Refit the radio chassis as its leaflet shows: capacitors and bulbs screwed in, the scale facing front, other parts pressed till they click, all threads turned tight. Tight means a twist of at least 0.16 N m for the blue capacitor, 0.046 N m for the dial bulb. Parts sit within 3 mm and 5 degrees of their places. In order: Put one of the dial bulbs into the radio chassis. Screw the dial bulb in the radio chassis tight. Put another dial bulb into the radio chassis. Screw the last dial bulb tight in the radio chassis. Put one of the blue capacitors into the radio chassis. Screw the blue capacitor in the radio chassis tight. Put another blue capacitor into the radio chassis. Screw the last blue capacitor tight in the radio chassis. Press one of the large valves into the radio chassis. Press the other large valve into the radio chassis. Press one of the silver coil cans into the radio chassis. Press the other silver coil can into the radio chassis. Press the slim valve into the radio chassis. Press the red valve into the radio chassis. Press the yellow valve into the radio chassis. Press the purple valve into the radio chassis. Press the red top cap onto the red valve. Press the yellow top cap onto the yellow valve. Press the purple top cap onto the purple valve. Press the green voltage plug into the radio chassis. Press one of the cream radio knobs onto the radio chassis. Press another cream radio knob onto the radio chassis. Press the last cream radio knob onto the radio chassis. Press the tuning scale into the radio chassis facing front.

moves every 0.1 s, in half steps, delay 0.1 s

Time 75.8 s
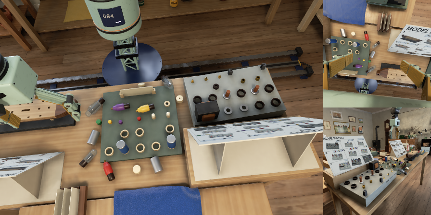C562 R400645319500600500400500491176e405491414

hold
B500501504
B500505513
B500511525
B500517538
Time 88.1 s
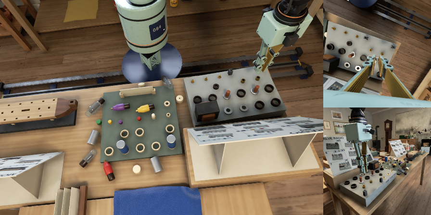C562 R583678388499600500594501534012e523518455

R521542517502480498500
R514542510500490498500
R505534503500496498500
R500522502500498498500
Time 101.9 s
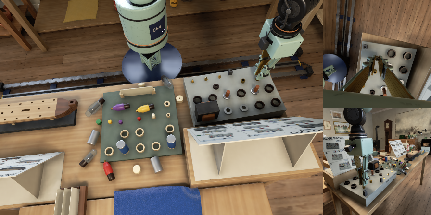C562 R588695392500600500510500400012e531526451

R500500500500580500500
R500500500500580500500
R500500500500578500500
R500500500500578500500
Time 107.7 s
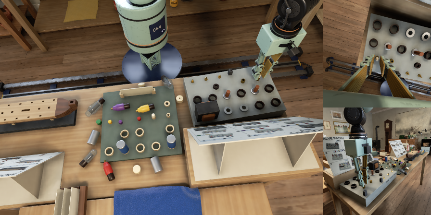C562 R588695392500600500405500469022e531526451

R500500500500422500500
R500500498500420500500
R500500500500420500500
R500500500500422500500
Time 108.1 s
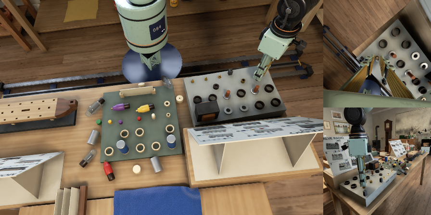C562 R588695391500600500440500420022e531526451

R500500500500422500500
R500500500500422500500
R500500500500420500500
R500500500500420500500
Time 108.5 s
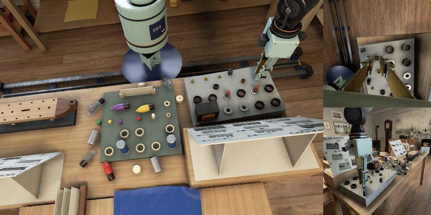C562 R588695392500600500497500400022e531526451

R500500500500422500500
R500500500500422500500
R500500500500420500500
R500500500500420500500
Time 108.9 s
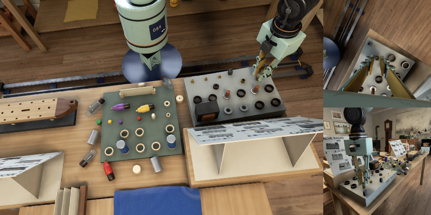C562 R588695392500600500555500416022e531526451

R500500500500422500500
R500500500500422500500
R500500500500422500500
R500500500500420500500
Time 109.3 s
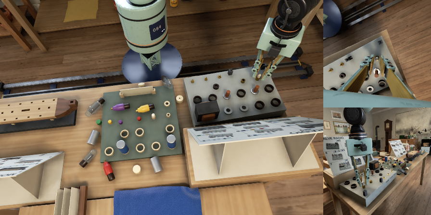C562 R588695392500600500590500456022e531526451

R500500500500420500500
R500500500500422500500
R500500500500422500500
R500500500500434500500
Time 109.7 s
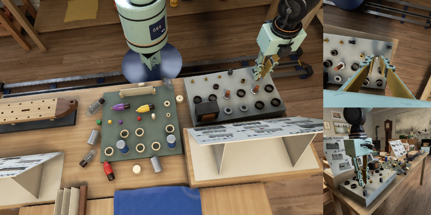C562 R588695392500600500597500523022e531526451

R500500500500452500477
R500500500500474500500
hold
hold
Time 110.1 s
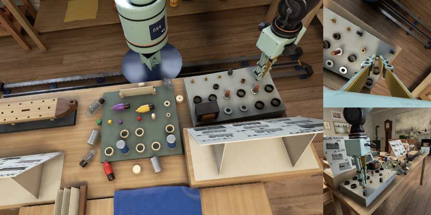C562 R588695392500600500586500551013e531526451

R500500500500500500500
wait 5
R498502500
hold
hold
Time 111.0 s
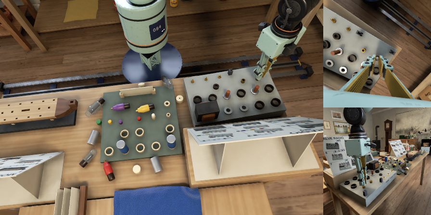C562 R588695392500600500586500552012e531526451

R500502500500516500500
R500502500500534500500
R500502500500554500500
R500502500500570500500
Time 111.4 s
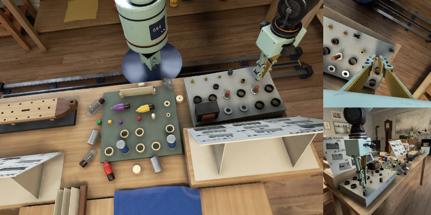C562 R588695392500600500593500536012e531526451

R500502500500578500500
R500502500500580500500
R500502500500580500500
R500502500500580500500
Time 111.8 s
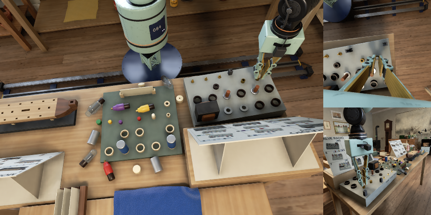C562 R588695392500600500597500477012e531526451

R500502500500580500500
R500502500500578500500
R500502500500578498500
R500502500500578498500
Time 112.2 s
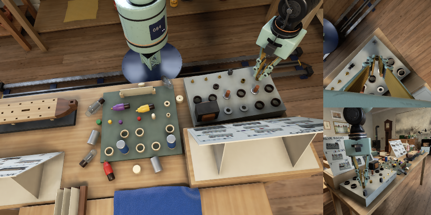C562 R588695392500600500566500425012e531526451

R500502500500580500500
R502502500500580502500
R500502500500578500500
R500502500500578498500
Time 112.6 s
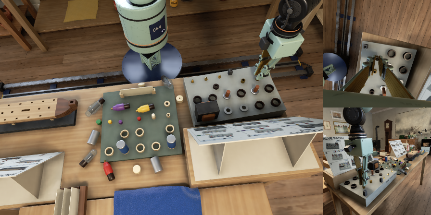C562 R588695392499600500511500401012e532526451

R500502500500578498500
R502502500500578502500
R502502498500578502500
R500502498500580500500
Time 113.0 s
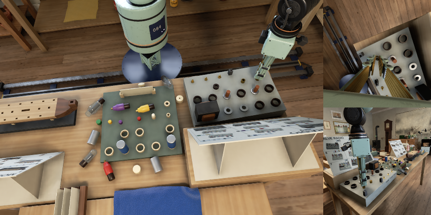C562 R588695392500600500459500409012e531526451

R500502498500580498500
R500502500498578500500
R500502498498578500500
R500502498500578500500
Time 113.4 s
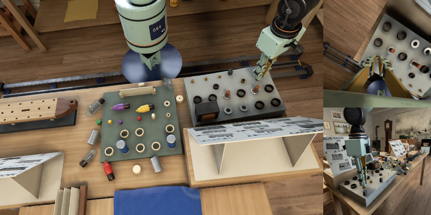C562 R588695392499600500411499455012e531526451

R500502498502578500500
R500502498500580500500
R500502498498580500500
R500502498500578500500
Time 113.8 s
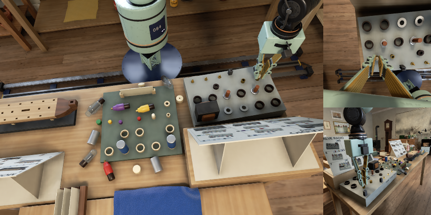C562 R588695392500600500401500515012e531526451

R500502498502578500500
R500502498498578500500
R500502498498578500500
R500502498500580500500
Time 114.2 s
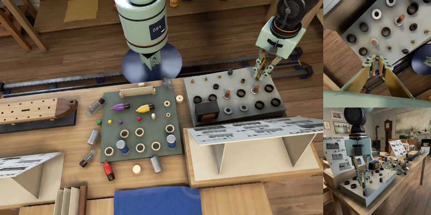C562 R588695392500600500427500568012e531526451

R500502498500580500500
R500502498500578500500
R500502498500578500500
R498502498500580500500
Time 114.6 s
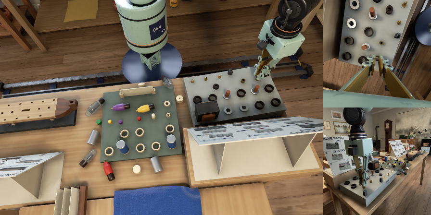C562 R588695392500600501479499598012e531526451

R498502500498580500500
R498502500500578500500
R500502500500566500500
R500502498500550500500
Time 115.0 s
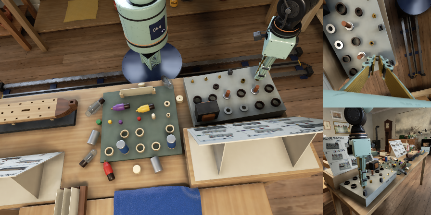C562 R588695392501600500538500592012e531526451

R500502500500530502500
hold
hold
R498502500500500500510
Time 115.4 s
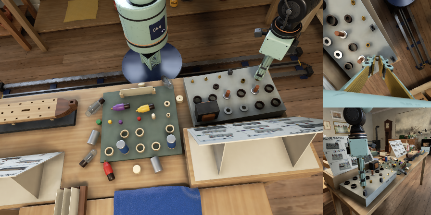C562 R588695392500600500555500584012e531526451

hold
hold
hold
hold
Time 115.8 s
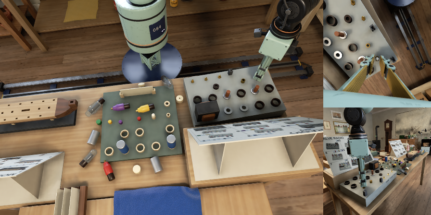C562 R588696392500600500555500584023e531526451

R500498500500490500500
R500500500500474500500
R500500500500454500500
R500500500500434500500
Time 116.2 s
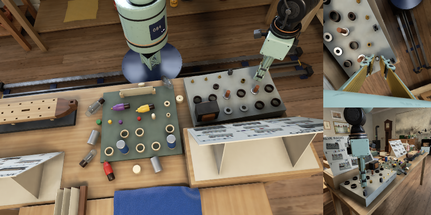C562 R588695392500600500543500590023e531526451

R500500500500422500500
R500500500500420500500
R500500500500420500500
R500500500500420500500
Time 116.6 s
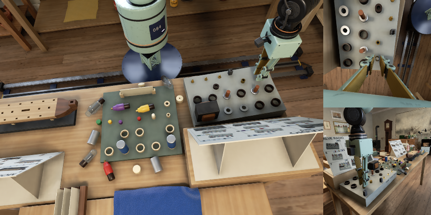C562 R588695392500600500486500599023e531526451

R500500500500420500500
R500500500500420500500
R500500500500420500500
R500500500500420500500
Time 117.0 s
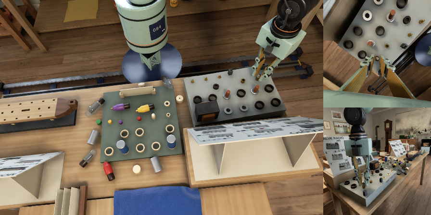C562 R588695392500600500431500572023e531526451

R500500500500422500500
R500500500500436500500
R500500500500454500485
R500500500500476500500
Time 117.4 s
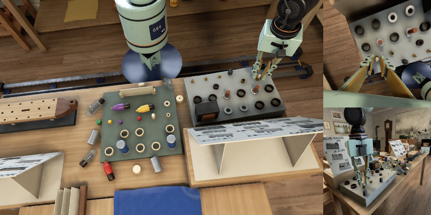C562 R588695392500600500405500531023e531526451

hold
hold
R500500500500500500500
hold
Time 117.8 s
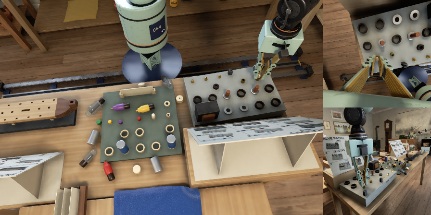C562 R588695392500600500402500520012e531526451

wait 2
R500500500500516500500
R500500500500534500500
R500500500500554500500
R500500500500570498500
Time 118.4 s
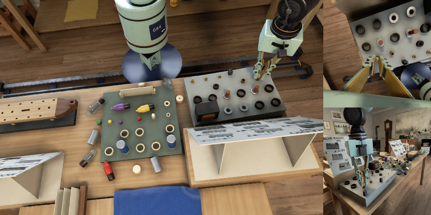C562 R588695392500600500404500528012e532526451

R500500500500578498500
R500500500500580500500
R500500498500578500500
R500500500500578500500
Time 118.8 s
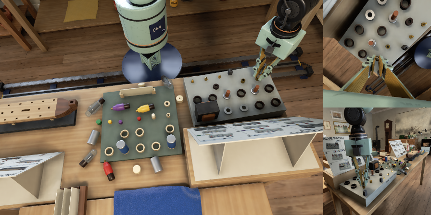C562 R588695392500600500438500578012e532526451

R500500500500578498500
R500500500500578500500
R500500500500580500500
R500500500500572500500
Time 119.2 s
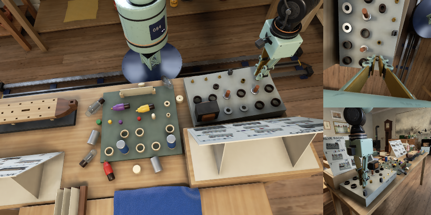C562 R588695392500600500493500600012e531526451

R500500500500554500500
R500500500500538500500
R500500500500532500500
R500500500498528500500
